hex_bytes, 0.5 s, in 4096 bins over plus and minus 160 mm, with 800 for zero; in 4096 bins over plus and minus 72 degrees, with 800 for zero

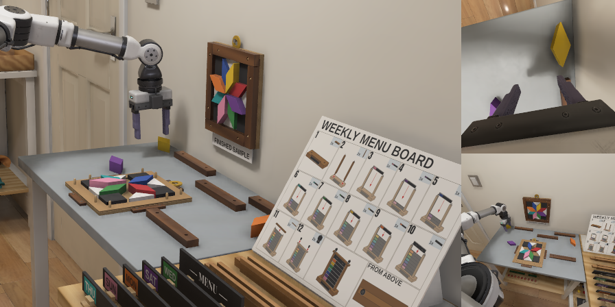R -198 528 2061, 4 100 4, 86 -5 51, 74. Base. Camera 598, 1 27 96, 100 -4 0

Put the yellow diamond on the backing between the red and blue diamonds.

A32A189037EE80762652C800800800
